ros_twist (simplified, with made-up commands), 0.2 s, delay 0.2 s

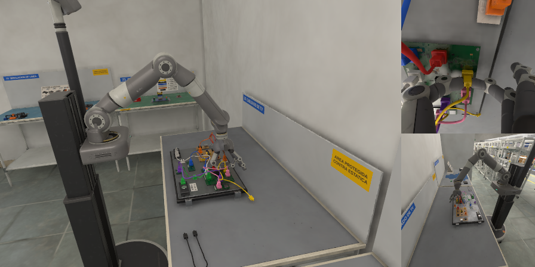R 651 -39 60, 4 -14 -99, 100 -1 5, 9, tips 0 -19 156, 30 96 176, 0 14 159, -30 95 176. Base. Camera 302 -1188 739, 18 92 -36, 98 -21 -6

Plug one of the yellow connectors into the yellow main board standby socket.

twist: {linear: {x: -0.001, y: 0.004, z: 0.017}, angular: {x: 0.00, y: 0.00, z: 0.00}}
gripper: {position: 0.000}
thumb: {thumb_x: 0.000, thumb_y: 0.000, thumb_z: 0.000}
index: {index_x: 0.000, index_y: 0.000, index_z: 0.000}
middle: {middle_x: 0.000, middle_y: 0.000, middle_z: 0.000}
ring: {ring_x: 0.000, ring_y: 0.000, ring_z: 0.000}
cmd_vel: {linear: {x: 0.000, y: 0.000}, angular: {z: 0.00}}
